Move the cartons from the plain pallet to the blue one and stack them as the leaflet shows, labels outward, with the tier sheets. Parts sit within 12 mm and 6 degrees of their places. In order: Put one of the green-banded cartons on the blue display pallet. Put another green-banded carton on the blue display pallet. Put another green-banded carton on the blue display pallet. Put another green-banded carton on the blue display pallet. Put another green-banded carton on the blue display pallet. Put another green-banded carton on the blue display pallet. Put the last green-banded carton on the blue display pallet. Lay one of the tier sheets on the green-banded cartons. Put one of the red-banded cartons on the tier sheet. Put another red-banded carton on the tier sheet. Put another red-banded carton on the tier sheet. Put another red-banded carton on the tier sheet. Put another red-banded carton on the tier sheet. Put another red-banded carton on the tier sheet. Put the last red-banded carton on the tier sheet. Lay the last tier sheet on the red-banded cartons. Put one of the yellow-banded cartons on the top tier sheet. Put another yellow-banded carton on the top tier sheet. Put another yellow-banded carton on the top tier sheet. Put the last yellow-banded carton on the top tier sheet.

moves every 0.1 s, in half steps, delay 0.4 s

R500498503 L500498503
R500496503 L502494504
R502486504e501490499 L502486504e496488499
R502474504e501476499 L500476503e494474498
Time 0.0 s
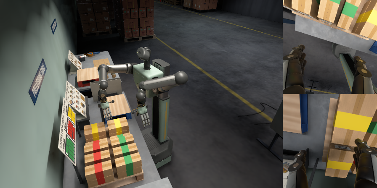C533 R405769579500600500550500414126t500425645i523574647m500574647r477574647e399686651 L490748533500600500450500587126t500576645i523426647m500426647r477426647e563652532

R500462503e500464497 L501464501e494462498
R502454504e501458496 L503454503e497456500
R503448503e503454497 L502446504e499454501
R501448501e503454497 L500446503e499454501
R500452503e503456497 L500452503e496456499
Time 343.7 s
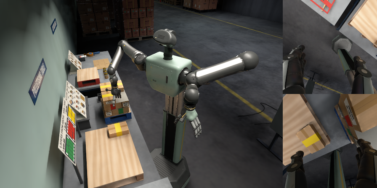C533 R428757604500600494510506599126t500419642i523579644m500580643r477580644e444638664 L557688445500600500428500569126t500576645i523426647m500426647r477426647e628593463

R511582416504472501500
R511574424503476503500
R509558439501480501500e471552421
R507542456501486501500
R503520479
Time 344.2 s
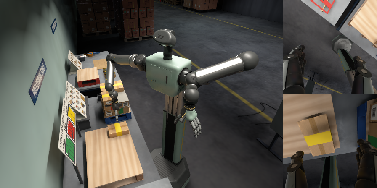C533 R430781579502600499482502598126t500419642i523579644m500580643r477580644e421662638 L557688445500600500428500569126t500576645i523426647m500426647r477426647e628593463

hold
R500498503499500501500
hold
hold
hold
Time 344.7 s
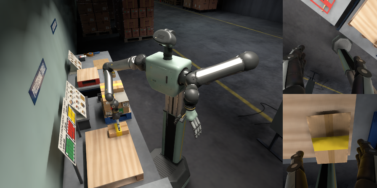C533 R431791568501600500472500596126t500419642i523579644m500580643r477580644e417671625 L557689444500600500428500569126t500576645i523426647m500426647r477426647e628593463

hold
R501500501
R502500504
hold
hold
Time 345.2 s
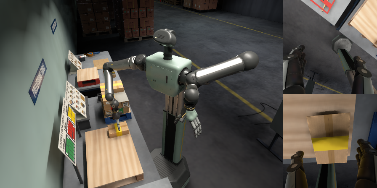C533 R431791569500600500471500596126t500419642i523579644m500580643r477580644e417671625 L557689445500600500428500569126t500576645i523426647m500426647r477426647e628593463

hold
hold
R500504500
R500508500
R500510503
R500510503500498500500
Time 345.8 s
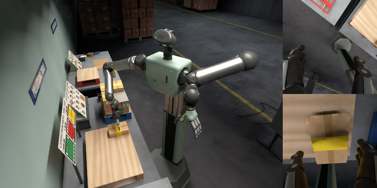C533 R431791569500600500471500596126t500419642i523579644m500580643r477580644e417670625 L557689445500600500428500569126t500576645i523426647m500426647r477426647e628593463

R500510503
R500510500
R500510500
R500510500
R499510501
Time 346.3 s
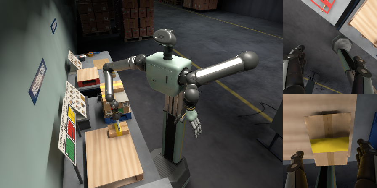C533 R431794569501600500471500596126t500419642i523579644m500580643r477580644e418672624 L557689445500600500428500569126t500576645i523426647m500426647r477426647e628593463

R500510503
R500510503
R501510501
R501510501
R503510500
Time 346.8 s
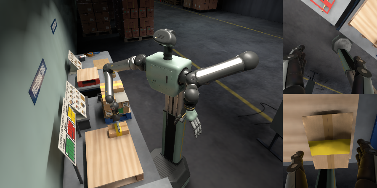C533 R430797569501600500470500596126t500419642i523579644m500580643r477580644e418673623 L557689445500600500428500569126t500576645i523426647m500426647r477426647e628593463

R501508499
R500508500
R500510503
R501510501
R501510501
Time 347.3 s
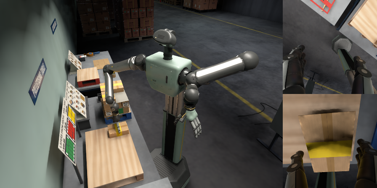C533 R430800569501600500471500596126t500419642i523579644m500580643r477580644e418675622 L557689445500600500428500569126t500576645i523426647m500426647r477426647e628593463

R501510501
R501510501
R501510501
R501506501
hold
